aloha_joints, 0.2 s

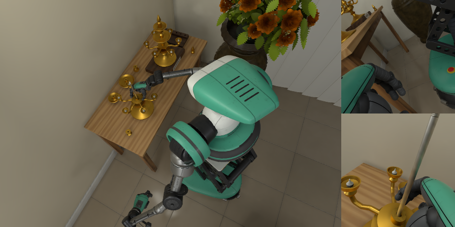R joints 61 14 -69 79 48 -42 43, 556 144 886, -6 46 -89, 90 41 15, 58, tips 7 15 123, 21 87 126, 3 88 129, -10 40 66, -21 39 59. L joints -18 30 49 48 79 -100 -134, 89 507 625, 6 -25 -97, -48 84 -25, 24, tips 14 -27 124, 24 -66 125, 7 -66 125, -10 -40 66, -22 -40 60. Torso joints 270. Base. Camera -162 383 2022, 38 -24 -89, -68 -73 -9
[-0.322, 0.518, 0.855, 0.840, 1.378, -1.747, -2.331, 0.25, 0.014, -0.027, 0.124, 0.024, -0.066, 0.125, 0.007, -0.066, 0.125, -0.010, -0.040, 0.066, -0.022, -0.040, 0.060, 1.062, 0.240, -1.198, 1.373, 0.832, -0.733, 0.743, 0.60, 0.007, 0.015, 0.123, 0.021, 0.087, 0.126, 0.003, 0.088, 0.129, -0.010, 0.040, 0.066, -0.021, 0.039, 0.059, 0.270, 0.000, 0.000, 0.000]

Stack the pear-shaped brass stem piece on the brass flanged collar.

[-0.323, 0.518, 0.855, 0.841, 1.378, -1.747, -2.331, 0.25, 0.014, -0.027, 0.124, 0.024, -0.067, 0.125, 0.007, -0.066, 0.125, -0.010, -0.040, 0.066, -0.022, -0.040, 0.060, 1.062, 0.241, -1.198, 1.374, 0.831, -0.733, 0.744, 0.57, 0.007, 0.019, 0.124, 0.021, 0.087, 0.127, 0.003, 0.088, 0.127, -0.010, 0.040, 0.065, -0.021, 0.039, 0.060, 0.270, 0.000, 0.000, 0.000]
